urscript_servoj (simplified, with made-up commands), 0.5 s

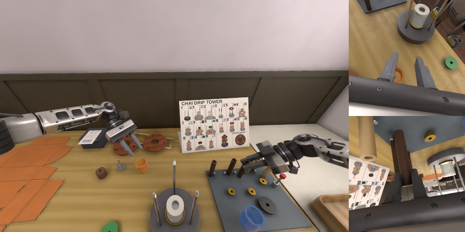R joints 86 51 -115 75 -28 59 -102, 479 -205 119, -6 76 -65, -100 -8 0, 19. L joints 77 60 -92 79 -44 85 -104, 414 248 168, -32 -69 -64, -90 43 -1, 33. Torso joints 457. Base. Camera 127 19 550, 82 18 -54, 21 -98 0
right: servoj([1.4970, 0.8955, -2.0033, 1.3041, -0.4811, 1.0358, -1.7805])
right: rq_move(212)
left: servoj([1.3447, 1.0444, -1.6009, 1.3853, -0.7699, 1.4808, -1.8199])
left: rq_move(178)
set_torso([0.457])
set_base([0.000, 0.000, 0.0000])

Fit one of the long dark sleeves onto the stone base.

right: servoj([1.7044, 0.9756, -2.0503, 1.5795, -0.5339, 1.0144, -1.5928])
right: rq_move(230)
left: servoj([1.3419, 1.0442, -1.5979, 1.3850, -0.7715, 1.4809, -1.8198])
